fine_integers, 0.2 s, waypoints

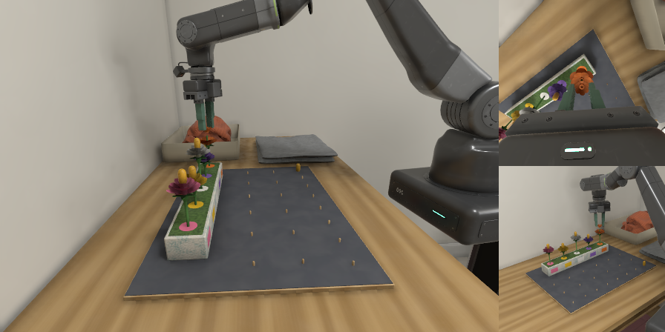R 679 -234 178, 0 0 -100, -61 -79 0, 26. Camera 673 522 309, -14 -94 -33, -99 16 -3
67926,-23449,17831,29740,-10079,22,2643

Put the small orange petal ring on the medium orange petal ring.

68019,-23625,17335,29744,-10080,3,2476
